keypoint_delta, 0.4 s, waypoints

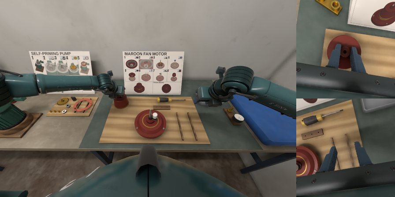R 249 351 335, 3 89 46, 100 -1 -4, 42. L -181 448 485, 5 85 53, 100 0 -9, 23. Base. Head 0 45. Camera 1338, 0 70 71, 100 0 0

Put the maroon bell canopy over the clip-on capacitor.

R500500499 L541360458503499496527499501 B500500500
